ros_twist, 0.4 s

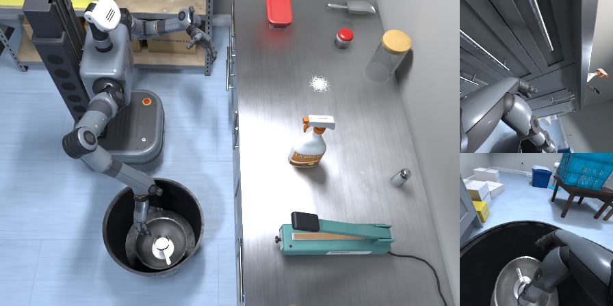R 243 -607 396, 42 -9 -90, -45 -88 -12, 96, tips 17 -12 122, 29 105 124, 6 106 125, -18 106 121. L 444 65 730, -17 -98 13, -93 20 30, 96, tips 17 13 122, 29 -106 123, 6 -107 125, -18 -107 121. Camera 453 -1134 2116, 7 45 -89, 100 -2 7

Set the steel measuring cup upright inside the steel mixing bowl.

finished: true
